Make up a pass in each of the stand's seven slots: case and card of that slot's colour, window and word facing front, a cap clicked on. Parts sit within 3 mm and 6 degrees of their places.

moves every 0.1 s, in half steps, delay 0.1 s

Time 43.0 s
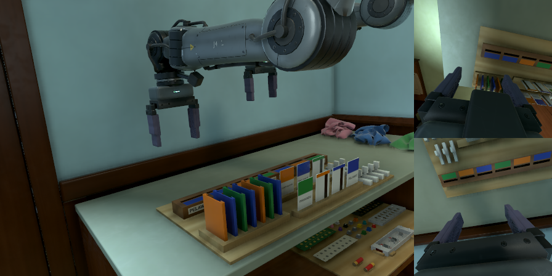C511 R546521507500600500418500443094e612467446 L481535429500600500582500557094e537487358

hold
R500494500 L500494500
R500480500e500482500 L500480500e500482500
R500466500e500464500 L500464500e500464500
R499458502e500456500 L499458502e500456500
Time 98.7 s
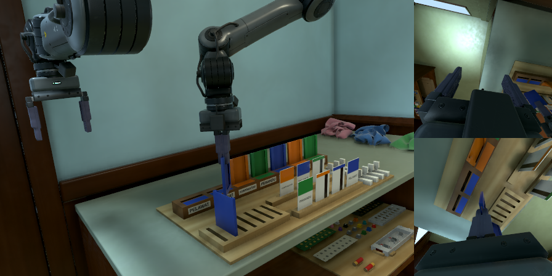C511 R507551435500600500594500466002e573455457 L417524423500600500582500557094e473477352

R476504569500576500500
R481510550501552498500
R490514528503526500500
R495514512502508501500
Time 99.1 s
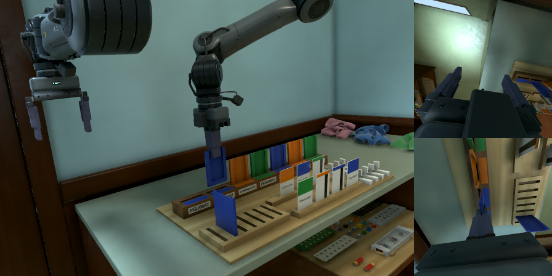C511 R502552450500600499560499420002e570455456 L417524423500600500582500557094e473477352

R500514503
R500512500
R501508498
R500506500
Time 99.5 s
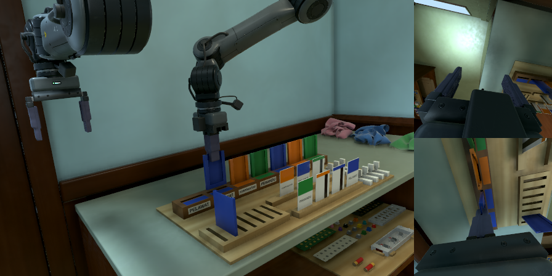C511 R501555452500600500557500418002e569456455 L417524423500600500582500557094e473477352

hold
hold
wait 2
R502500501
R502504501
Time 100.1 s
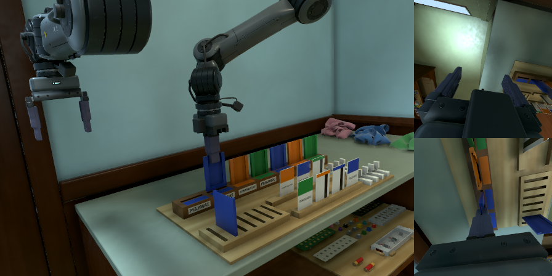C511 R501556452500600500558500418002e569456455 L417524423500600500582500557094e473477352

R502510501
R500516500
R500522500
R500522500
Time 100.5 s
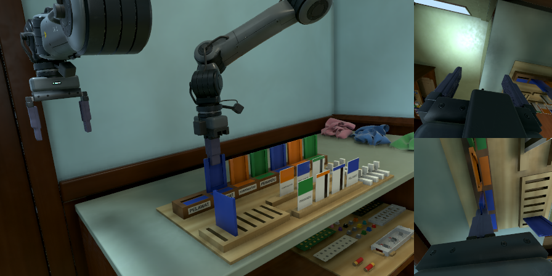C511 R501558452500600500558500418002e569457454 L417524423500600500582500557094e473477352

R500518500
R500514500
R500508500
hold
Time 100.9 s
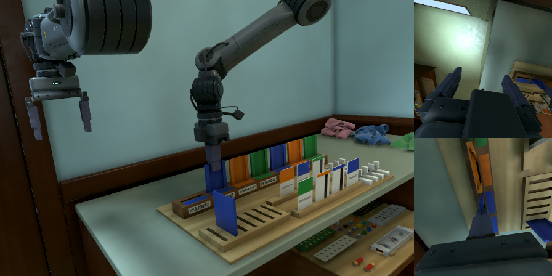C511 R501562452500600500557500418002e568458452 L417524423500600500582500557094e473477352

hold
R500500500
R500502500500500500514
R500500500500500500507
hold
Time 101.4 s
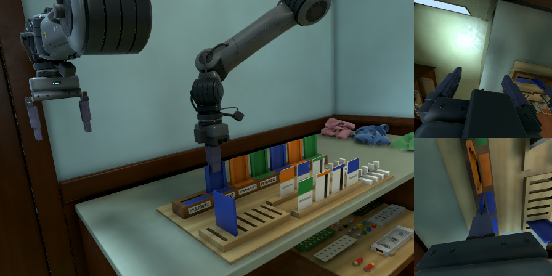C511 R501563452500600500558500418002e567458452 L417524423500600500582500557094e473477352

hold
hold
hold
hold
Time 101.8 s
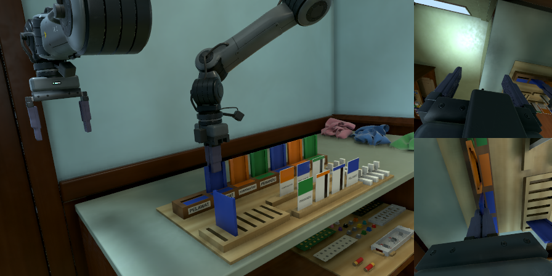C511 R501563452500600500558500418007e567458452 L417524423500600500582500557094e473477352

hold
R500486500
R500470500500500500508
R500456500
R501450493500496500500
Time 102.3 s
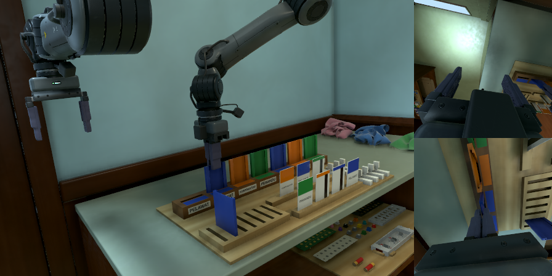C511 R501559452500600500558500418007e569457454 L417524423500600500582500557094e473477352

R502462470500474500500e504486517
R504478440498448499500
R504490415498426499500
R506496400500410500500
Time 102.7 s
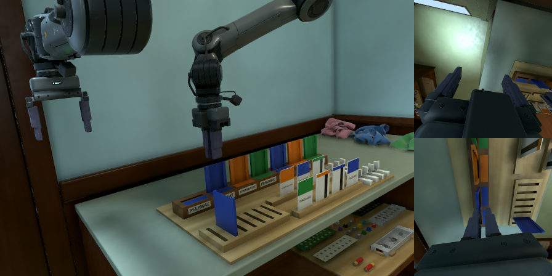C511 R502551445500600500573500432015e570455457 L417524424500600500582500557094e473477352

R507502393500402500500
R507504393500402500500
R507506393500402500500
R507508399500406500500
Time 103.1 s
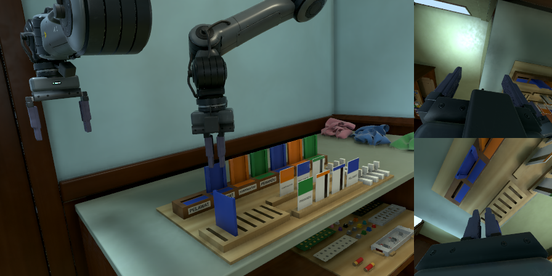C511 R503551422500600500600500498015e565455454 L417524423500600500582500557094e473477352

R504512415500424500500
R505518436500446500500
R503534466498470499500
R501546490
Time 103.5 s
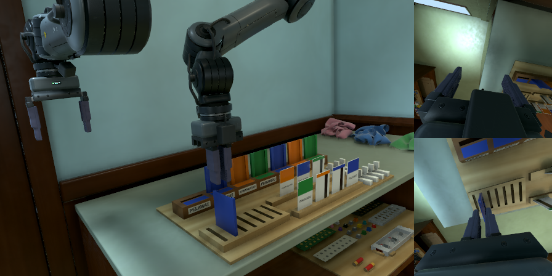C511 R504554403499600500584500554015e557456448 L417524423500600500582500557094e473477352

R500544500500500500500
R501534498
R501522498
R500514500
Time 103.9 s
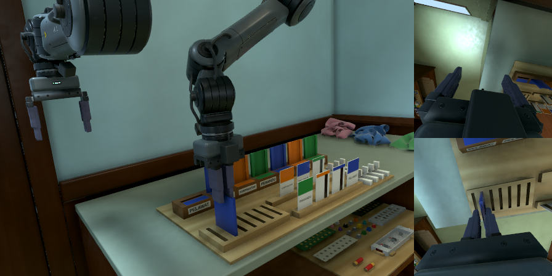C511 R505563402500600500582500557015e556458444 L417524423500600500582500557094e473477352

hold
hold
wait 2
R500500500500500500485
hold
